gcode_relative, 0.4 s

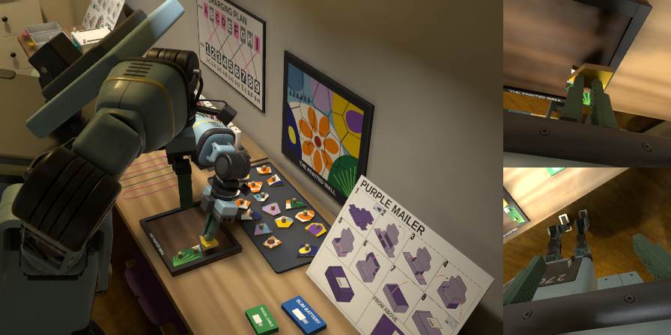R 256 -201 1294, 0 0 -100, 0 -100 0, 110. L 343 164 867, -36 -11 -93, 28 -96 0, 11. Base. Camera 188 -1056 1873, 19 82 -54, 97 -22 0

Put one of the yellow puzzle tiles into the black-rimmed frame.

T2 G91 G1 X0.5 Y-0.2 Z-20.7 A0.0 B0.0 C-0.4 S7.0
